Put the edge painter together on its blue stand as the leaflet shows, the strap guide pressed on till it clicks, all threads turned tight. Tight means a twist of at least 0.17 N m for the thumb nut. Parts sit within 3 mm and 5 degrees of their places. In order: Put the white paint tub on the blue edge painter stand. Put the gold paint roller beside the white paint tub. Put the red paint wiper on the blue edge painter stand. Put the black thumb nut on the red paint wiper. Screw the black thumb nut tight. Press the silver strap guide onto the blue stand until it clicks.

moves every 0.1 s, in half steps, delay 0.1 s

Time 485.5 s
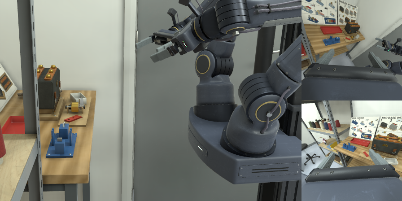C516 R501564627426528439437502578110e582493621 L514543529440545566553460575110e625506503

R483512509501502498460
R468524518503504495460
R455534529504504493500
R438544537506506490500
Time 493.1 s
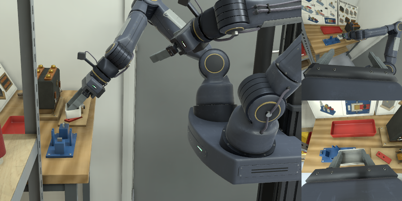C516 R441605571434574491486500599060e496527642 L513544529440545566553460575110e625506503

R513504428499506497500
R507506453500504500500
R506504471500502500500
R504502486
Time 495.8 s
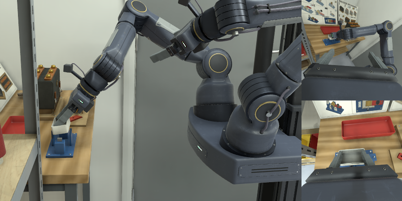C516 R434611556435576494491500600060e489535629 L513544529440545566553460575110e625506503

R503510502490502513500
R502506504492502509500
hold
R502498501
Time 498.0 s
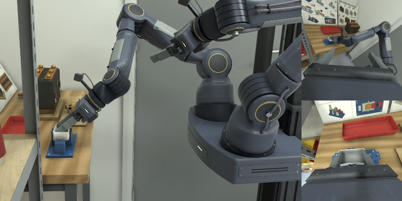C516 R435616556424564488490507599060e488538630 L513544529440545566553460575110e625506503

R501518498513502501500
R501526498509500501500
R502526501
R503522502
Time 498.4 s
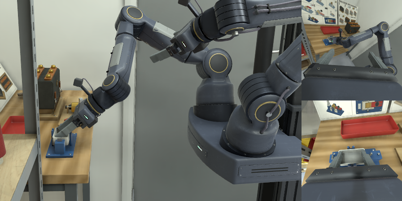C516 R435621556424564493491500600060e487540626 L513544529440545566553460575110e625506503

R502514501500500500500
R502508501
hold
hold
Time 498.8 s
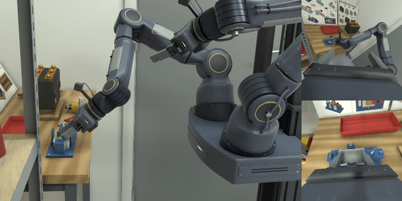C516 R435623556424564493491500600060e486542625 L513544529440545566553460575110e625506503

hold
hold
R502502501500500500490
hold
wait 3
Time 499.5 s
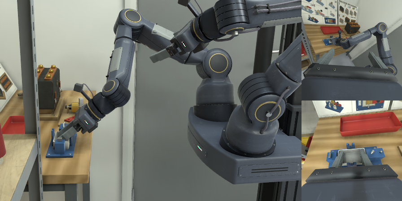C516 R435624556424564493491500600050e485542625 L513544529440545566553460575110e625506503

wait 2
R513464505
R524432514500500500492
R532426533e531446542
R532442552e533454555
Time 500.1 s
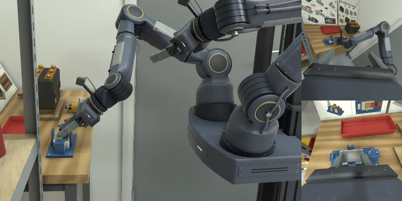C516 R437617557424564493491500600050e488537627 L513544529440545566553460575110e625506503

R519466577
R505482596
R499492611
R497492617
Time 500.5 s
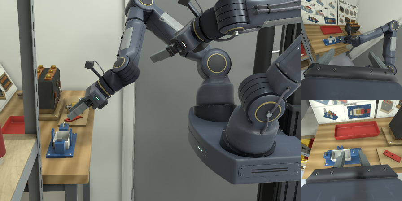C516 R441609572424564493491500600042e496528641 L513544529440545566553460575110e625507503

R496492619
R497492622500502500500
R498492620
R498492620
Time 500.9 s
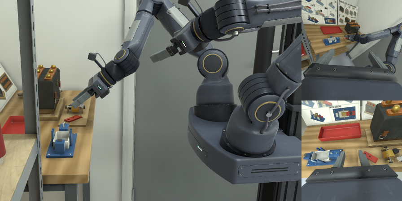C516 R440607597424564493491500600042e509521658 L513544529440545566553460575110e625507503

R498492616
R497492610e565480539
R498496592e549490532
R497506571e530500525
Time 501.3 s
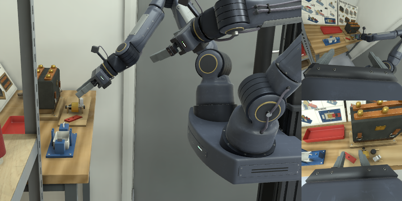C516 R440606621424564493491500600042e524515668 L513544529440545566553460575110e625506503

R498532546e499524529
R500554523e476546537
R501540510e478538524
Re492516509
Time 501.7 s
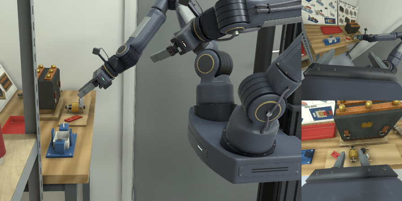C516 R439612632424564493491501600042e525519674 L514544529440545566553460575110e625506503

hold
hold
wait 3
R501500498
hold
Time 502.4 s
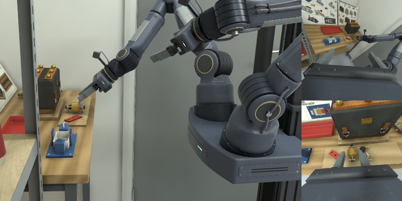C516 R439614632424564493492500600042e524521675 L513544529440545566553460575110e625506503

hold
R503498499
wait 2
R498504499502502501500
R494512499
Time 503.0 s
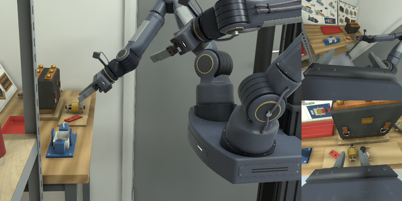C516 R439614632424564493492500600042e524522675 L513544529440545566553460575110e625506503

R487524499
R482532499
R479536499
R480534498
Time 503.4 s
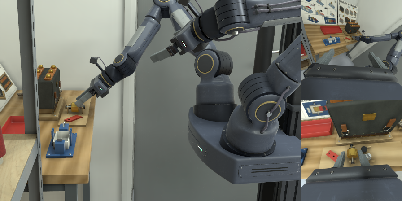C516 R435621632424564494492500600042e518529677 L513544529440545566553460575110e625506503

R485526498
R491514499
R497504501
hold
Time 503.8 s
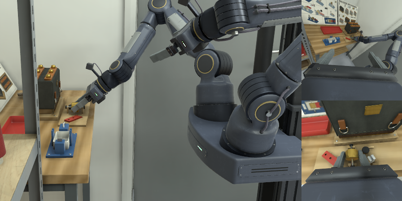C516 R433625632423564494492500600042e514533678 L513544529440545566553460575110e625506503

R503500499
hold
R503498499500500500460
R503498499500500500460
R503498499500500500460
hold
